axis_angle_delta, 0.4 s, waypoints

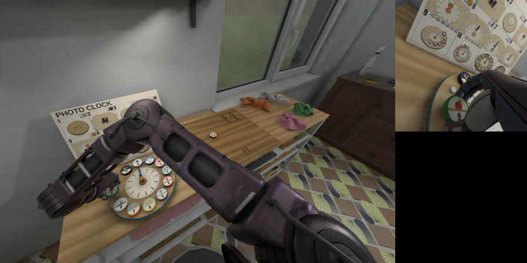R 468 129 68, 0 0 -100, 89 -46 0, 39, tips 12 12 104, 20 63 105, 5 64 106, -8 36 47, -18 35 43. Base. Camera 123 -41 555, 64 -37 -67, -50 -87 0

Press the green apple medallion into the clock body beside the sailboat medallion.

position: 0.0 0.1 0.0; rotation: 0.86 -0.22 0.46 0.4; gripper: 2.5; thumb: 0.2 2.2 -0.4; index: -0.1 -1.1 -0.2; middle: 0.0 -1.2 -0.3; ring: 0.0 -0.1 0.1; little: 0.0 0.0 0.0
base: 0.0 0.0 0.0
